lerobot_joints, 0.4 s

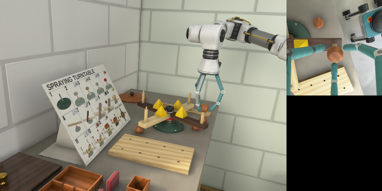R joints 111 41 -100 116 -78 86 124, 414 -81 944, 0 0 -100, -64 77 0, 47, tips 0 -30 200, 26 15 199, -26 15 199. Torso joints 287. Base. Camera 324 855 1270, 34 -89 -30, -93 -37 5
{"j1.pos": 111.3, "j2.pos": 40.6, "j3.pos": -99.7, "j4.pos": 116.3, "j5.pos": -78.5, "j6.pos": 85.7, "j7.pos": 124.5, "grip.pos": 27, "thumb_x.pos": 0.0, "thumb_y.pos": -30.2, "thumb_z.pos": 199.6, "index_x.pos": 25.8, "index_y.pos": 14.9, "index_z.pos": 199.3, "middle_x.pos": -25.7, "middle_y.pos": 15.0, "middle_z.pos": 199.0, "t1.pos": 287.4, "forward.pos": 0.0, "left.pos": 0.0, "turn_left.pos": 0.0}

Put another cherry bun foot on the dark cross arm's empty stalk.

{"j1.pos": 114.1, "j2.pos": 42.2, "j3.pos": -97.3, "j4.pos": 115.0, "j5.pos": -74.9, "j6.pos": 89.3, "j7.pos": 113.9, "grip.pos": 28, "thumb_x.pos": 0.0, "thumb_y.pos": -31.2, "thumb_z.pos": 199.6, "index_x.pos": 26.3, "index_y.pos": 15.5, "index_z.pos": 199.3, "middle_x.pos": -26.1, "middle_y.pos": 15.1, "middle_z.pos": 199.1, "t1.pos": 287.5, "forward.pos": 0.0, "left.pos": -0.1, "turn_left.pos": 0.0}
